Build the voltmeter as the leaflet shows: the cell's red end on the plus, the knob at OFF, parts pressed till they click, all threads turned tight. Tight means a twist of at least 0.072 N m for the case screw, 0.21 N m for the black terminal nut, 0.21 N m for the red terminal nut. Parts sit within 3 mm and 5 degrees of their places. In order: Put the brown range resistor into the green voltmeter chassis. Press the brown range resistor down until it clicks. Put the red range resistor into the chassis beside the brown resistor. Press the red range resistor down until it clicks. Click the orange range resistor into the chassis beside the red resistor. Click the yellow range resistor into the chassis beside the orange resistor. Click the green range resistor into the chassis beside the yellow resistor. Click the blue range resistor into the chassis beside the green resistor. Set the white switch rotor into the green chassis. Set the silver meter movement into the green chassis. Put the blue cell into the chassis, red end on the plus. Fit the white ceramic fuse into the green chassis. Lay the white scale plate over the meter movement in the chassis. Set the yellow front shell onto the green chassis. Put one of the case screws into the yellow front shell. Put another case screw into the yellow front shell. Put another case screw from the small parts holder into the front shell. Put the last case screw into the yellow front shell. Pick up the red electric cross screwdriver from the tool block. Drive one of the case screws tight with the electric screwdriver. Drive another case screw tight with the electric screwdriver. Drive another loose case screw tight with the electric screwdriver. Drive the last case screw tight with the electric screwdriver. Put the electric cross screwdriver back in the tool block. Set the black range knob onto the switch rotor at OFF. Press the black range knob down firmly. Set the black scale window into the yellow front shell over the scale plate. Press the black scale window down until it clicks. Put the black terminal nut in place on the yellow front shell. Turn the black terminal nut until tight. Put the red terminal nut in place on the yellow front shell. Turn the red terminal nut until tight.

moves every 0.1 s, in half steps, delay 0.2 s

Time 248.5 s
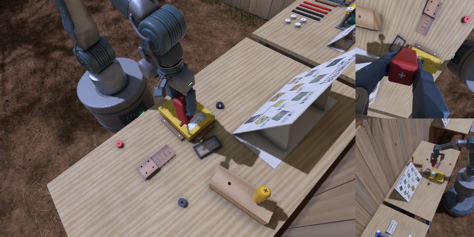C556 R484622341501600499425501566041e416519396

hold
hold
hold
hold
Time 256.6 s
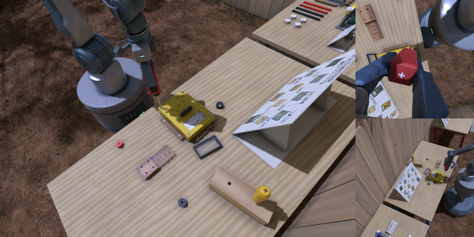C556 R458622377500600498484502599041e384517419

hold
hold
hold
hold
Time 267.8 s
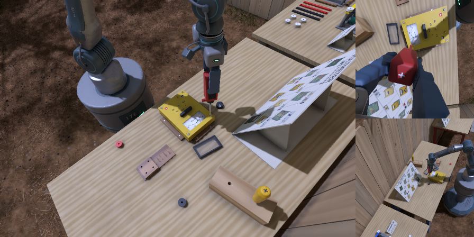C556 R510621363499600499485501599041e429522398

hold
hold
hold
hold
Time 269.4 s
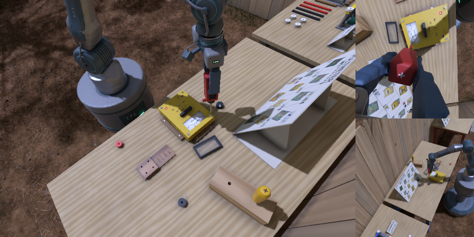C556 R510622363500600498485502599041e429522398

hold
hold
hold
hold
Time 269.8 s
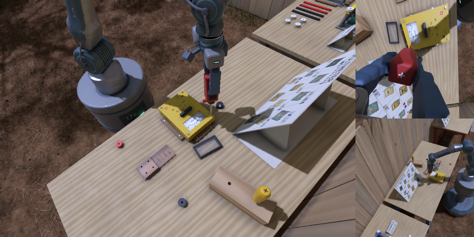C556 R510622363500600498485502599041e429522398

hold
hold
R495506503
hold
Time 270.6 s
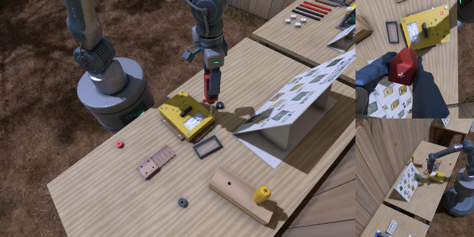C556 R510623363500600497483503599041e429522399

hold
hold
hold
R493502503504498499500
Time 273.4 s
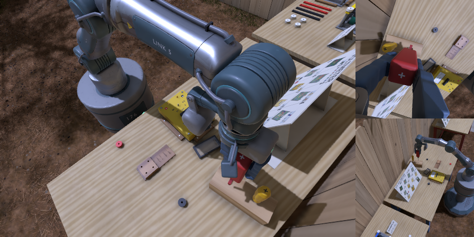C556 R516612290500600499421501561041e449548359

hold
R493510510
R489520519
R491518515
R496510505
R498512501
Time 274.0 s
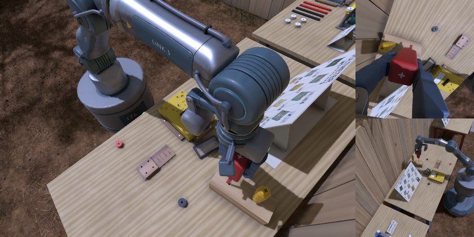C556 R515615293500600499421501561041e447546361

R498512501
R497506502
R497498502501500502500
hold
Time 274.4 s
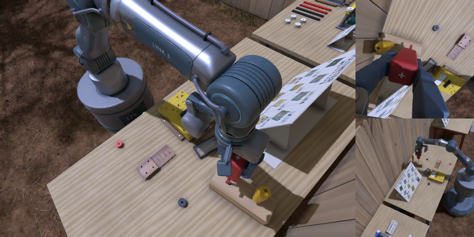C556 R515618293501600499421502561041e447545361

hold
R495520504
R497544502
R497554502
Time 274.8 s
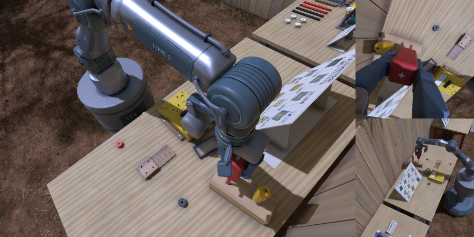C556 R515620293501600498421502561041e447546361

R497550502
R497534502
R497516502
R495504504
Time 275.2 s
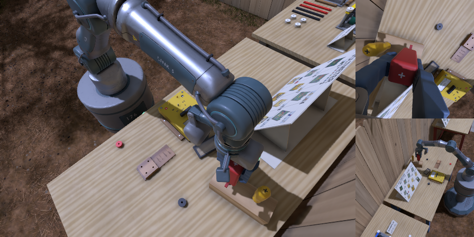C556 R515631292501600498421502561041e449547360

hold
hold
hold
hold
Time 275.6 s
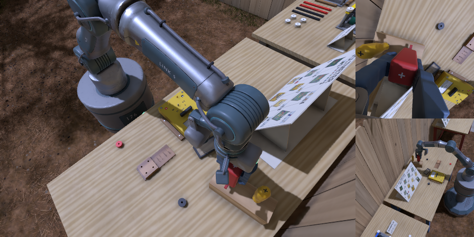C556 R515632293501600498421502561041e449547360

R497498502501500502514
hold
hold
hold
hold
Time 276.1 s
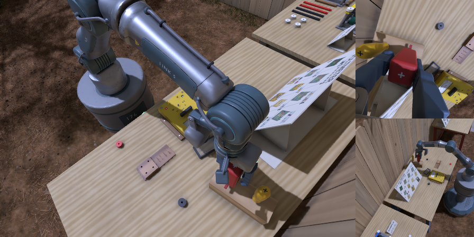C556 R515632293500600499421501561055e449547360

hold
hold
R497496502
R495490504
R495472504
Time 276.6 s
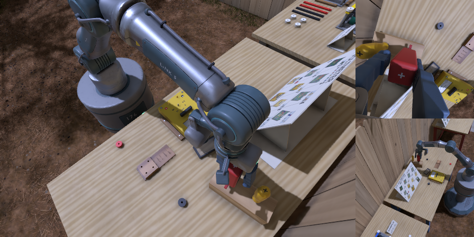C556 R515632293500600499421501561055e449548360

R497454502
R497440500
R497434502
R498436504
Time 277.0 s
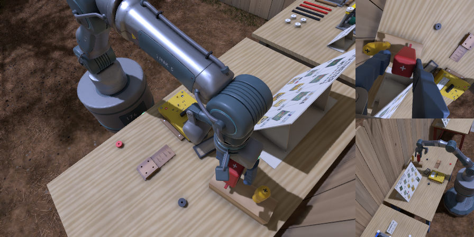C556 R515624293500600499421501561055e448546361

R500442510500506500500
R504446538501532502500
R508450571503558500500
R511468589503576500500
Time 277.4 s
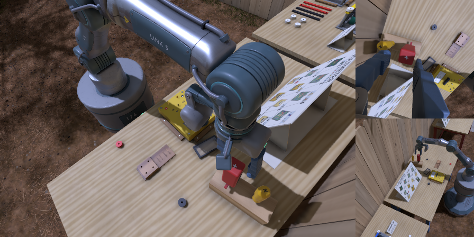C556 R515611296500600499427500569055e447544363

R510488593504586501500
R511498589504590500500
R511498585504592500500
R511496583504592499500
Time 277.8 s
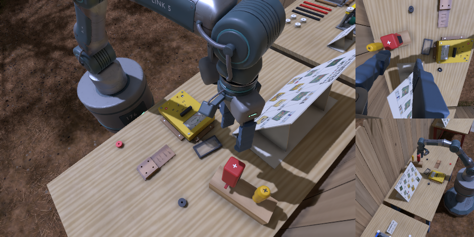C556 R518607316499600501482499598055e444536374

R510498580504590498500
R509498578506590497500
R510496577505592496491
R509496577504592495500
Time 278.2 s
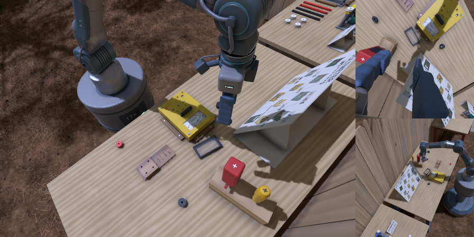C556 R521607333501600503549497587055e441530383

R510496578502590496500
R511496580503590497500
R511498583503590495500
R511504585502590494500
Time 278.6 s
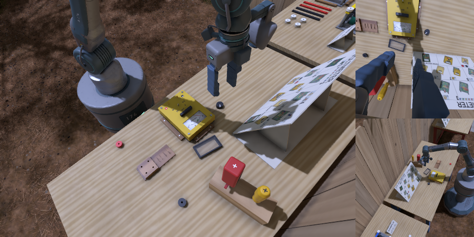C556 R523607351505600502593494536046e436526392

R510516585501586496500
R509554572502568498500
R505590552502546498500
R502612531501526498500
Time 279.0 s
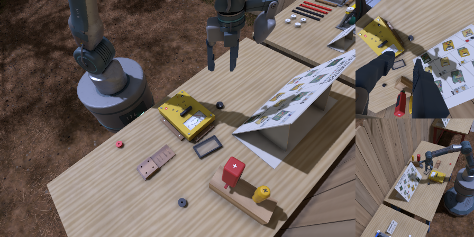C556 R526613368507600497597492475046e434524399

R500614517501514497500
R497616510499508498500
R498616505
R499614503
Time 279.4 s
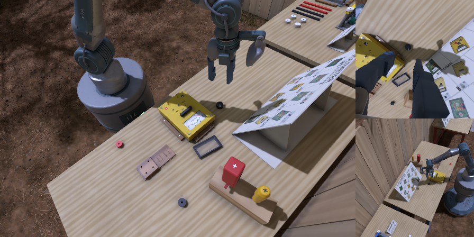C556 R527639373508600496592491461046e442527399

R498608501502500499500
R496586500
R496562500
R498530501
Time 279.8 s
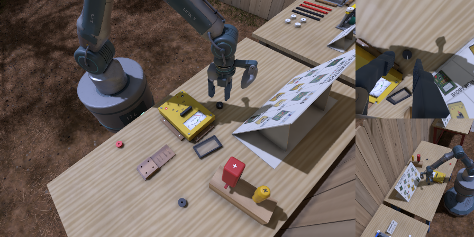C556 R527662373507600497592492461046e453535396

R498508501
hold
hold
hold
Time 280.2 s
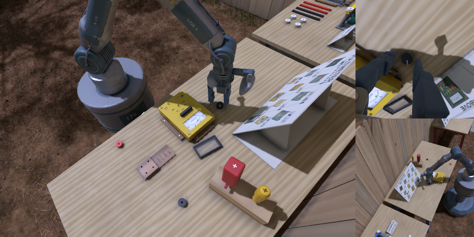C556 R527667374508600497592491461046e455536395

hold
R497496499
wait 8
R497510499
R496520500500502500500
R496518502
R498512501
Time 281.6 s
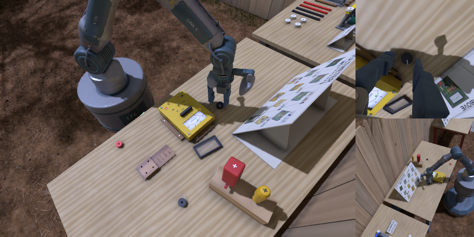C556 R527669373508600497591492461046e457537394

R498516501
R497522499
R498514501
hold
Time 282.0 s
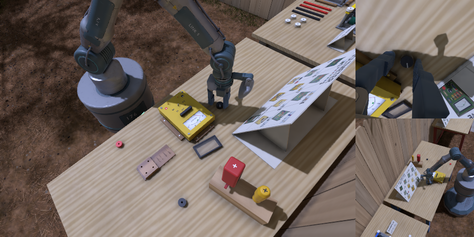C556 R527674373508600497591492460046e459539394

hold
R497496499499500498476
R497498499
hold
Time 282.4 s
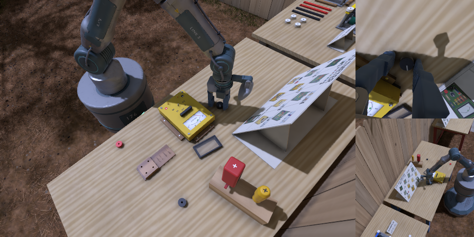C556 R527674373508600497591492460046e459539394

hold
hold
hold
R498496501500500500492
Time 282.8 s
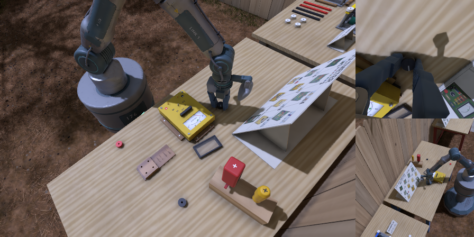C556 R527674373508600496591491460030e459539394

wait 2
R498474501
R494448501
R481420502500494500500
R461410502500486500500
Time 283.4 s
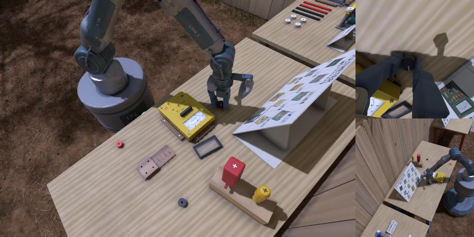C556 R526667373508600496591491461030e456537395

R427430502500468500500
R396462503499450503500
R383484505499440502500
R379496506500436502500
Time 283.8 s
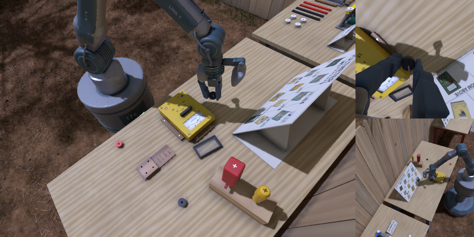C556 R512655374510600498598490482030e439526398

R382502505500438502500
R391508505500446504500
R420518504499464504500
R454528502499482502500
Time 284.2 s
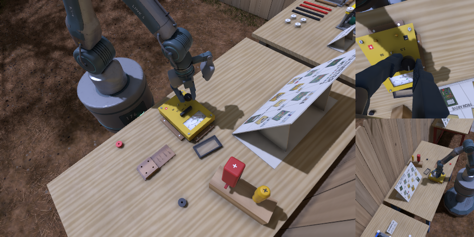C556 R487655375509600502596490527030e423520400

R479520499499492502500
hold
R497498503
hold
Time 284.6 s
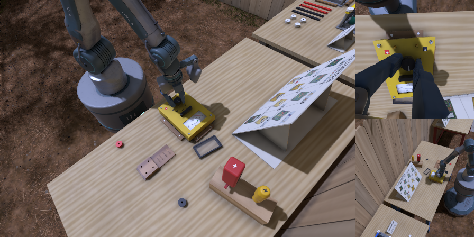C556 R481659375508600503593492536030e423520399

hold
hold
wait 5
R500502494503504499500
R501506487503508499500
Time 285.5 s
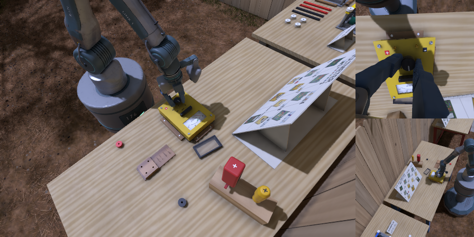C556 R481659375508600503593492536030e423520399

R499508491502506501500
R499508497
R497506501
R497504501
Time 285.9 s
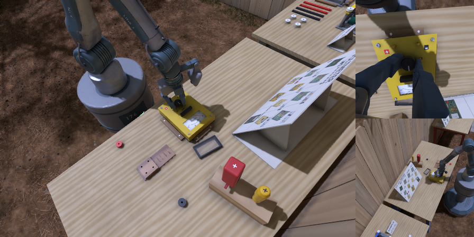C556 R482661373508600504594491532030e425521397

R498502499
hold
hold
hold
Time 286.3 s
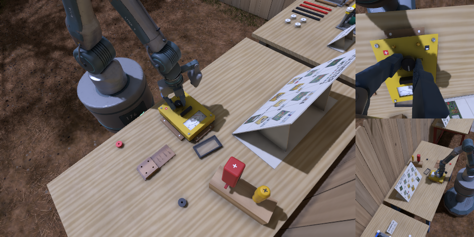C556 R482662373508600504594491532030e426521397

hold
R499502502
R499508502
R497510501
R497510501
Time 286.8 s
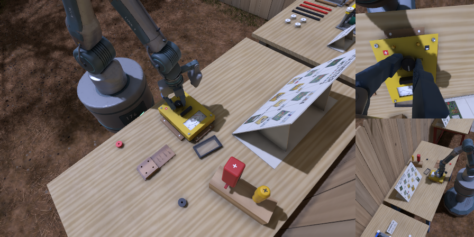C556 R482663374508600504594491532030e427522396

hold
hold
R497504501
R497500501
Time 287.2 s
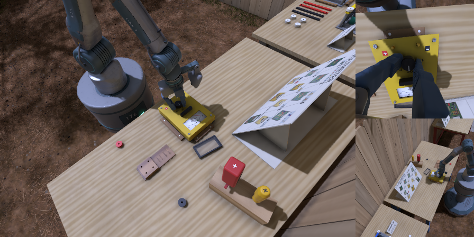C556 R482663374508600504594491532030e427522396

hold
R497498501500500500510
hold
hold
